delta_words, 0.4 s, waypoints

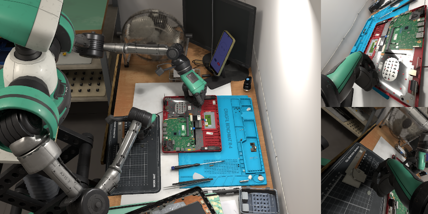R -139 1231 1177, -1 100 0, 3 0 100, 0, tips 17 40 105, 19 52 108, 7 45 64, -10 42 58, -21 41 52. L 57 1239 1340, 1 100 0, -69 1 73, 2, tips 17 -35 106, 18 -59 108, 6 -44 74, -10 -40 66, -22 -39 60. Base. Camera 1246, -4 68 73, 100 6 0

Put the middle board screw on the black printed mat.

R right 1 down 5 tipaway 0 open 1t500503498i500497498m500500500r500500500l501500500 L left 1 down 5 tipaway 0 open 1t500500500i499497502m500500500r500500500l500500500 B500500500
